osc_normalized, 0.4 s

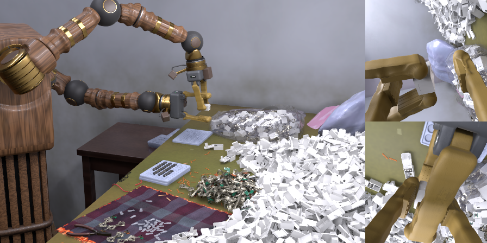R 616 -206 138, 12 -13 -98, 70 71 -1, 19. L 624 -213 129, 70 -71 0, 0 0 -100, 64. Camera -220 -1936 714, 38 87 -31, 91 -41 -1

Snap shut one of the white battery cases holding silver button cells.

[0.006, -0.006, 0.000, 0.000, 0.000, 0.000, 0.74, -0.068, 0.064, 0.003, 0.000, 0.000, 0.000, -0.28]
